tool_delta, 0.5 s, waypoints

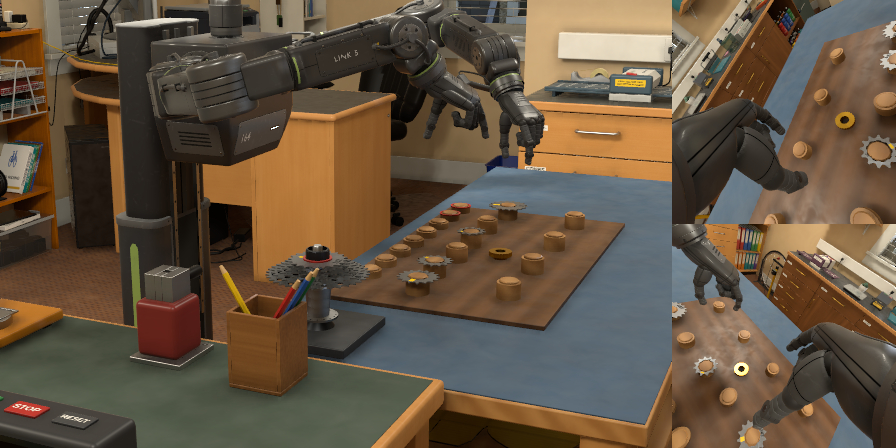R 199 310 1730, 1 96 29, 100 0 -3, 58, tips 12 -9 104, 12 87 104, 5 37 62, -8 34 55, -18 32 50. L 329 384 1903, -1 100 0, -47 0 88, 35, tips 12 -7 104, 13 -73 105, 5 -36 62, -8 -34 55, -18 -33 50. Base. Camera 557, 0 26 97, 100 1 0

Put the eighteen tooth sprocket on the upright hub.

R500500500500500500501t500500500i500500500m500500499r500500500l501500500 L500500500500500500501t500500500i500500500m500500501l500500499 B491525599
